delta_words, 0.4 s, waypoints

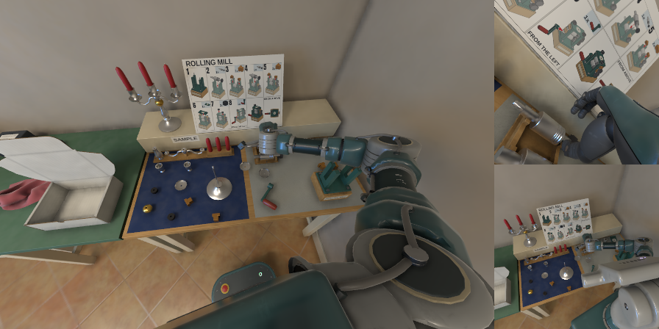R 91 566 550, 22 92 33, -11 -32 94, 44, tips 15 17 124, 24 75 126, 6 76 125, -10 40 66, -21 39 60. Camera 663, 0 82 58, 100 0 0

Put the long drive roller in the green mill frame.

R right 2 down 10 away 4 tipaway 0 close 1t500501500i500501500m500499500r500500500l500500500
